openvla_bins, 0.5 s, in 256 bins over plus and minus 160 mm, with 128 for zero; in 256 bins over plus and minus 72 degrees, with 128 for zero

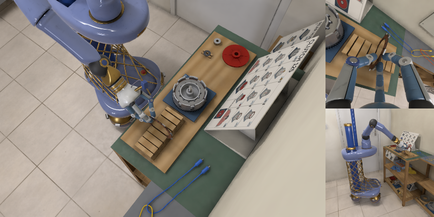R -49 33 983, 64 70 32, -63 71 -31, 15, tips 0 -16 146, 13 8 147, -14 8 147. Base. Camera 1838, -5 -41 -91

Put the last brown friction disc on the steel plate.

128 128 128 128 128 128 0 128 142 121 120 120 122 136 121 121 128 128 128
